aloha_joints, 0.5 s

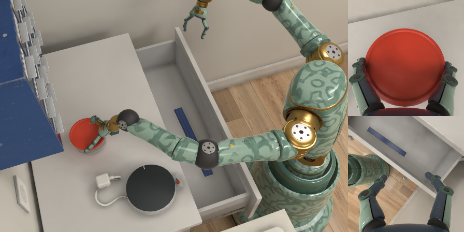R joints 122 32 -85 67 118 -89 46, 527 -84 328, 4 46 -89, 100 -9 0, 58, tips 0 -35 97, 0 34 97. L joints 109 43 -92 48 -117 46 -54, 680 384 243, 75 28 -60, 34 -94 -1, 83, tips 0 60 90, 0 -61 89. Torso joints 131. Camera 168 822 1357, 23 -47 -85, -90 -43 0
[1.902, 0.752, -1.611, 0.846, -2.035, 0.808, -0.939, 1.00, 0.000, 0.060, 0.090, 0.000, -0.061, 0.089, 2.134, 0.551, -1.481, 1.177, 2.067, -1.557, 0.806, 0.70, 0.000, -0.035, 0.097, 0.000, 0.034, 0.097, 0.131]

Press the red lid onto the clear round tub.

[1.901, 0.745, -1.608, 0.833, -2.027, 0.810, -0.947, 1.00, 0.000, 0.044, 0.097, 0.000, -0.034, 0.100, 2.135, 0.549, -1.481, 1.173, 2.068, -1.560, 0.805, 0.70, 0.000, -0.035, 0.097, 0.000, 0.034, 0.096, 0.130]
